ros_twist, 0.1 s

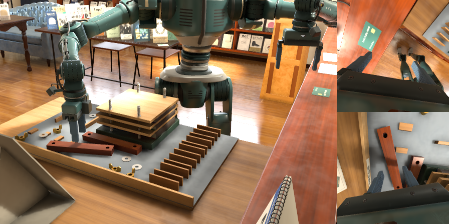R 500 -439 77, 0 0 -100, -98 19 0, 52. L 390 286 264, 0 0 -100, -20 -98 0, 110. Base. Camera 1495 -231 603, -91 7 -42, 7 100 2

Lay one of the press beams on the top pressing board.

right_twist: {linear: {x: 0.004, y: 0.003, z: -0.040}, angular: {x: 0.00, y: 0.00, z: 0.00}}
right_gripper: {position: 0.052}
left_twist: {linear: {x: 0.000, y: 0.000, z: 0.000}, angular: {x: 0.00, y: 0.00, z: 0.00}}
left_gripper: {position: 0.110}
cmd_vel: {linear: {x: 0.000, y: 0.000}, angular: {z: 0.00}}
